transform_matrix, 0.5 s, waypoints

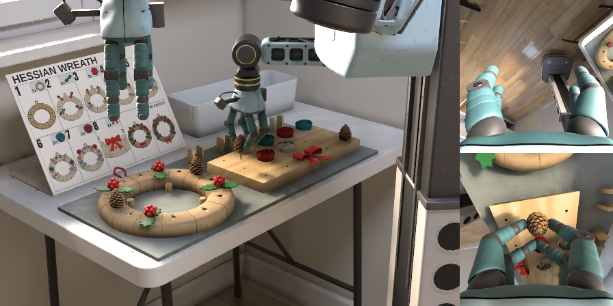R 222 -390 99, 0 0 -100, 57 -82 0, 27, tips 19 -20 130, 19 23 131, -19 5 126, -19 -6 126. L 427 306 442, 0 0 -100, 0 -100 0, 112, tips 19 66 131, 19 -66 131, -19 -66 131, -19 66 131. Base. Camera 341 1297 754, -4 -93 -37, -100 5 -1
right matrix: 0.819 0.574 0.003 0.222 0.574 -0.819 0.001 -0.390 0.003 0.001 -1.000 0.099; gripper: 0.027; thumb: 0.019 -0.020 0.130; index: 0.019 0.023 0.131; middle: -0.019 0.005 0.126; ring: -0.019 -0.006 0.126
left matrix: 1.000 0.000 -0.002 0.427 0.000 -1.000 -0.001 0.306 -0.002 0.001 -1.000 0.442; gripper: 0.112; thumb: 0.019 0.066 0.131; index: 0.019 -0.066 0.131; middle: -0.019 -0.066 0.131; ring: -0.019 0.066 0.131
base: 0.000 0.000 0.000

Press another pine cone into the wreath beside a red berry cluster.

right matrix: 0.818 0.575 0.001 0.349 0.575 -0.818 0.000 -0.358 0.001 0.001 -1.000 0.127; gripper: 0.011; thumb: 0.019 -0.003 0.124; index: 0.019 -0.004 0.119; middle: -0.019 -0.004 0.121; ring: -0.019 0.004 0.121
left matrix: 1.000 0.000 -0.002 0.428 0.000 -1.000 -0.001 0.306 -0.002 0.001 -1.000 0.442
